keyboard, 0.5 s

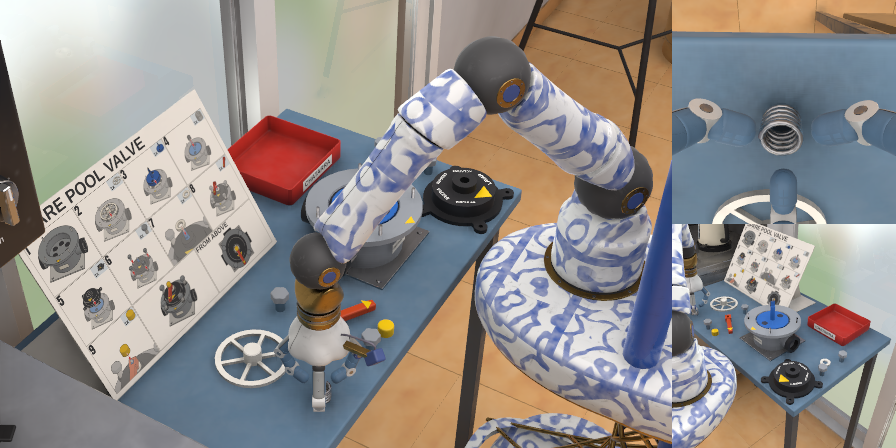R -25 1172 1017, 0 100 0, -87 0 -49, 38, tips 0 -27 132, 23 13 133, -24 13 132. Base. Camera 1195, 0 64 76, 100 0 0

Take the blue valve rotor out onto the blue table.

> d12 r68 w51 x9 index -1 -2 0 middle 1 -1 1
